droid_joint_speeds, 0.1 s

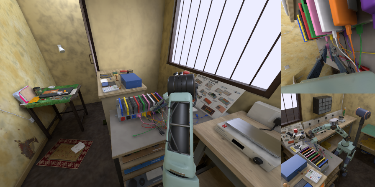R joints 28 43 -20 79 55 95 -55, 532 -172 929, 21 75 -63, 2 -65 -76, 12. Torso joints 228. Base. Camera 7 106 1391, 83 -27 -48, -31 -95 0

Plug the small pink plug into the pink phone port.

[0.03, 0.08, 0.03, -0.10, 0.07, -0.02, 0.02, 1.00, 0.000, 0.000, 0.000, 0.00]
